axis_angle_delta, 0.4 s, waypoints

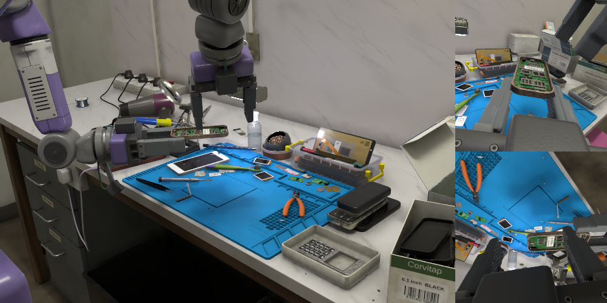R 567 -20 196, 22 28 -94, -85 53 -4, 78. L 539 79 136, 77 -64 0, -64 -77 0, 47. Camera 28 -642 463, 61 70 -37, 74 -67 -5

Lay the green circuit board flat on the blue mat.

right position: -0.3 6.3 -0.8; rotation: 0.67 -0.23 -0.70 9.8
left position: 0.0 0.0 0.0; rotation: 0.55 -0.44 0.71 0.1; gripper: 3.7
